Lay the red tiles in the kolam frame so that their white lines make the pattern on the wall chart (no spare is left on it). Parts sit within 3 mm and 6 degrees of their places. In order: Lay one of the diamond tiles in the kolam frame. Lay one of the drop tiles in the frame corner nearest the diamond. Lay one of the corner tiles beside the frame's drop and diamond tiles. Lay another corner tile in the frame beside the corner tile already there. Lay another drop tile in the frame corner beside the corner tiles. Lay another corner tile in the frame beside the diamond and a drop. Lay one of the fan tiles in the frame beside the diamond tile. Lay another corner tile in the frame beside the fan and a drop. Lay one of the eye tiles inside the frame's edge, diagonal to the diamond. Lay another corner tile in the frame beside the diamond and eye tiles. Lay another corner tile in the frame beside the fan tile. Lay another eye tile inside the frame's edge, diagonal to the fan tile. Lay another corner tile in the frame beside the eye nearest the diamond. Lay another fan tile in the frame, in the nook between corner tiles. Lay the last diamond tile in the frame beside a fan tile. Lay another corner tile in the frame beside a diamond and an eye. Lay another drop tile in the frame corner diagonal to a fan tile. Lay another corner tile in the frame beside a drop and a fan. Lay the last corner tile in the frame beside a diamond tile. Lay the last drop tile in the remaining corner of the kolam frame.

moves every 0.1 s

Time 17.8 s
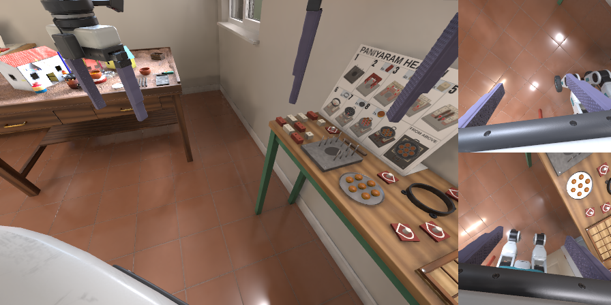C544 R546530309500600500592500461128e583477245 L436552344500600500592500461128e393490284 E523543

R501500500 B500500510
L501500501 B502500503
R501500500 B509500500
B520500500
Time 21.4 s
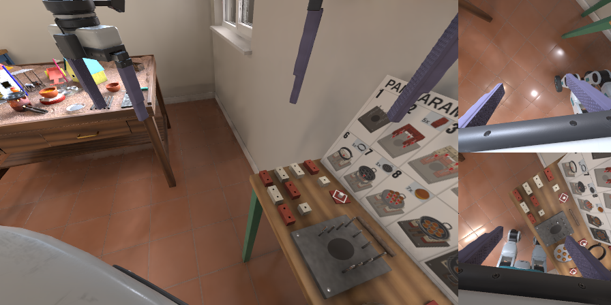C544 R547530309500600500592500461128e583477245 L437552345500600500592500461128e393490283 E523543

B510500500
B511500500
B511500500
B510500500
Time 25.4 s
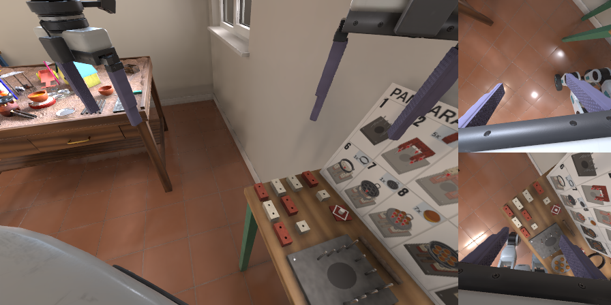C544 R554538309500600500589500454105e592480243 L435552340500600500592500461128e388493280 E523543

R532538497500510500460e523509491 L494500486
R531540497500510500465e522511493 L494500486
R528542498500511500500e520513495 L494500486
R525544498500511500500e517514497 L494500486
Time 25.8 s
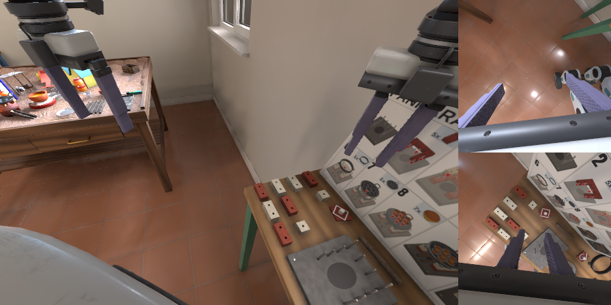C544 R569557307500600500579500438040e601485240 L432552333500600501592500461128e384497276 E523543

R522546498500511500500e515514499 L494500486
R518547498500511500500e517520502 L494500486
R514548499500510500500e517525505 L494500487
R509550499500510500500e513524507 L494500487e494504489
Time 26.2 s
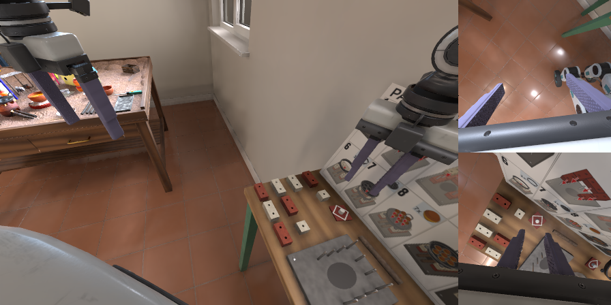C544 R577578307499600499568500426040e609493241 L429552327500600501592500461128e379502273 E523543

R506549499500511499500e512527508 L494500486e496496484
R503544499501511499500 L493499485e498492482
R502539500501510500500e507523507 L494500486e499492481
R500530500500507500500e507523506 L494500486e498496484
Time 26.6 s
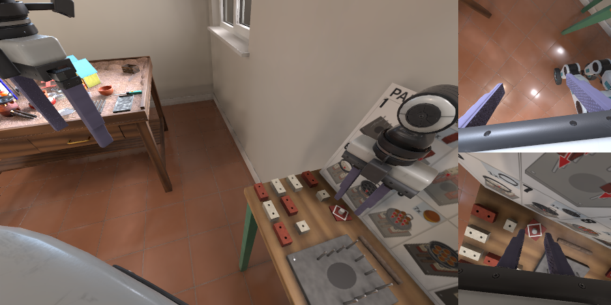C544 R579596306500600500556500417040e612504245 L427552321500600501592500461128e378500265 E523543

R500521500500504500500 L494500487
R500511500 L496500492
hold
R500500501
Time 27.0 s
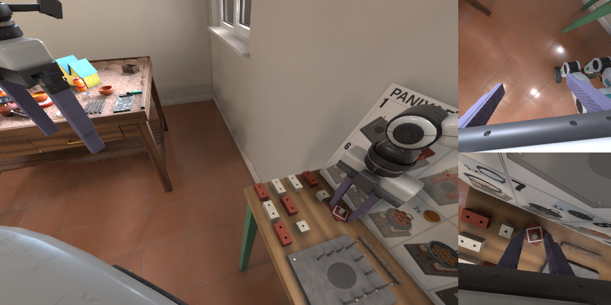C544 R579604306500600500552500414040e614509246 L425552317500600501592500461128e377501261 E523543

hold
R500500500500500500460
R500503499
R500506499
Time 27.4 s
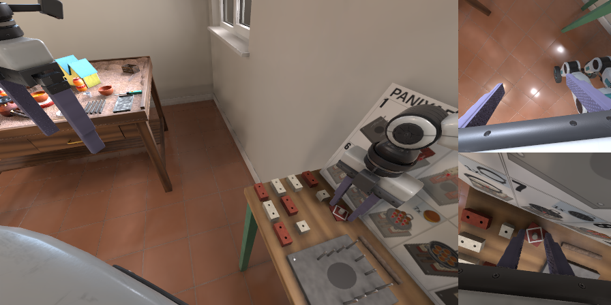C544 R579605306500600500552500414039e614509246 L425552317500600500592500461128e377501261 E523543

R500505500
hold
hold
hold
hold
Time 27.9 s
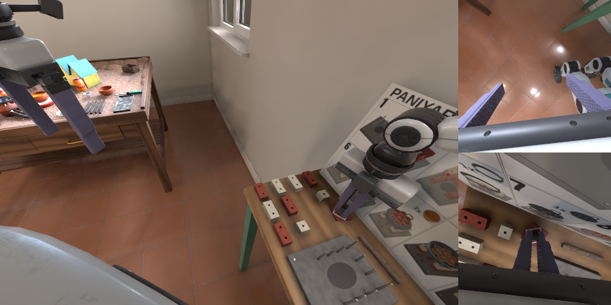C544 R579606306500600500552500414010e614509246 L425552317500600500592500461128e377501261 E523543

R500492500501501500500
R500481500501502500500
R498471499500503500500
R496467497499503500500
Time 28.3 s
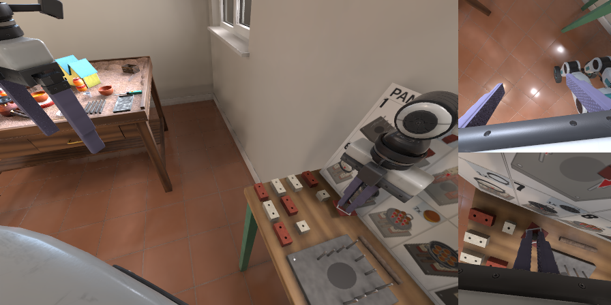C544 R578596306500600500549500413010e614506244 L425552317500600500592500461128e377501261 E523543

R492465494500503500500e497481491
R487467491500503500500e496480491
R481476486499503500500e495484494
R476486483499503500500e495488496
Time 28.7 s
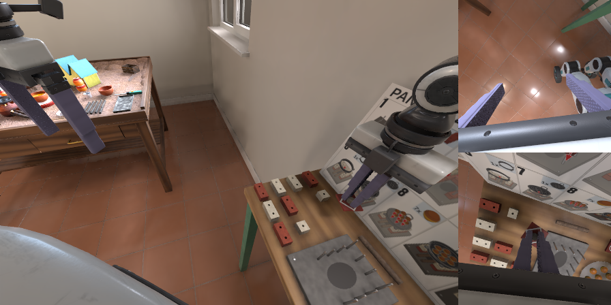C544 R572584301500600500545500411010e612498241 L425552317500600500592500461128e377501261 E523543

R476494484500503500500e495491498
R480498487500502501500e496493500
R489500492
R496501497
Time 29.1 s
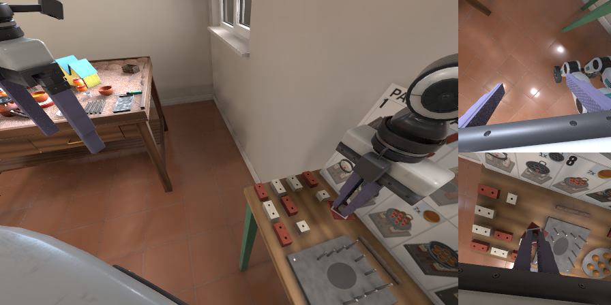C544 R565583296500600500543500410010e611495240 L425552317500600500592500461128e377501261 E523543

hold
R500500500500501500500
hold
hold
hold
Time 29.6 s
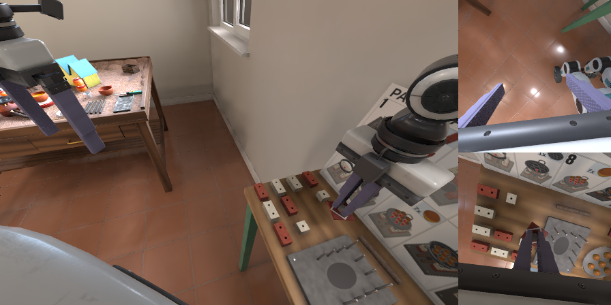C544 R565584296500600500542500409010e611495240 L425552317500600500592500461128e377501261 E523543

B500500496
B500500489
B500500480
L501500500 B500500472
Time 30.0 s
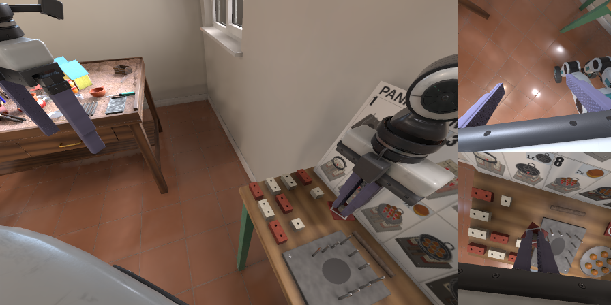C544 R565583296500600500542500409010e611495240 L425552317500600500592500461128e377501261 E523543

R501500500 B500500464
B500500457
B500500451
B500500445
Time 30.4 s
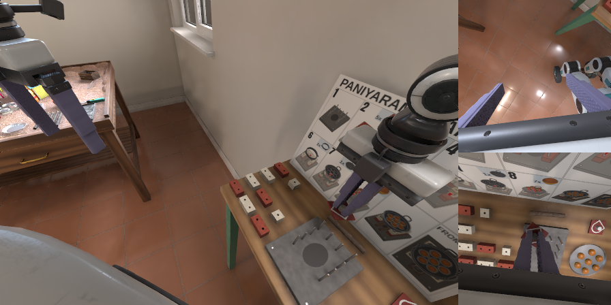C544 R565584296500600500542500409010e610495242 L425552317500600500592500461128e376501259 E523543

B500500439
L501500500 B500500433
R501500499 B500500428
B500500425
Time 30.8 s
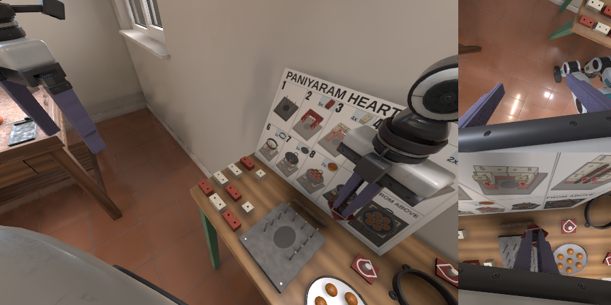C544 R565584296500600500542500409010e610495243 L425552317500600500592500461128e376501258 E523543

B500500423
B500500420
B500500418
B500500418
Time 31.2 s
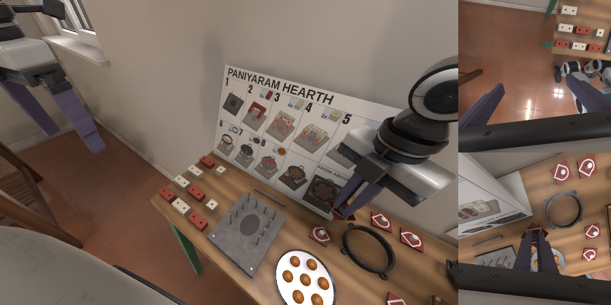C544 R565584296500600500542500409010e610495243 L425552317500600500592500461128e375500258 E523543

B500500419
B500500420
B500500422
B500500424
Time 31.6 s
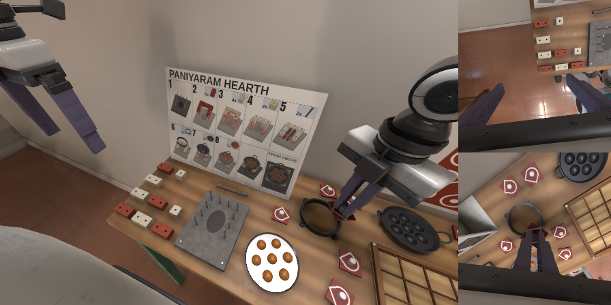C544 R565584296500600500542501409010e610495243 L425552317500600500592500461128e376500258 E523543

B500500428
B500500432
B500500437
B500500443
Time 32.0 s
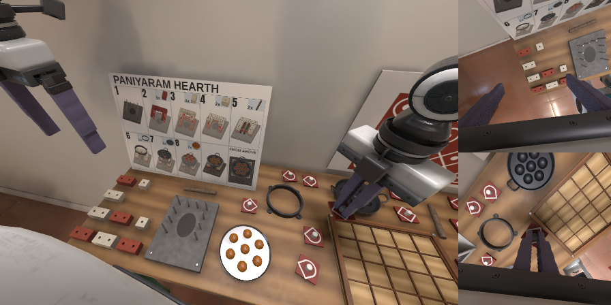C544 R565584296500600500542501409010e610495242 L425552317500600500592500461128e376500259 E523543

R499500500 B500500449
B500500455
B500500463
L499500500 B500500471
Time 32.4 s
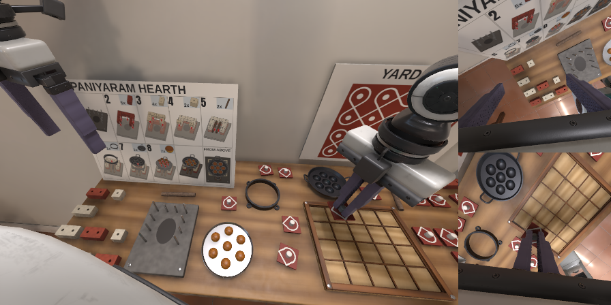C544 R565584296500600500542500409010e611495241 L425552317500600500592500461128e376501260 E523543

B500500478
R499500501 B500500486
B500500494
L499500500
